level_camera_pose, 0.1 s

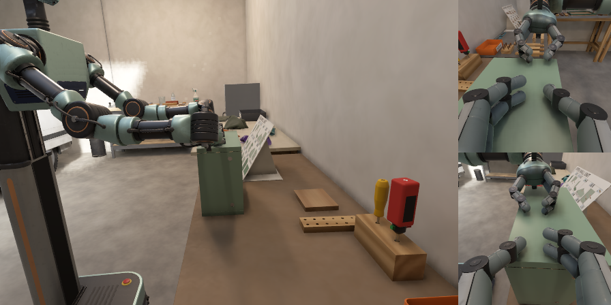R -76 188 874, -5 35 94, 99 -8 8, 21, tips 0 -20 145, 12 19 147, -12 18 146. L -80 188 979, 11 34 -94, -99 7 -9, 22, tips 0 20 146, 12 -19 147, -12 -19 146. Base. Camera 458, -1 25 97, 100 4 0
R481547468495535594599492508021t500500500i500500500m500500500 L480547495511534406401507491022t500500500i500500500m500500500 B500500500

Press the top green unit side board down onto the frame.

R481555469493537592600500508021m500499503 L480556495508538408400500491021i500500501m500502501
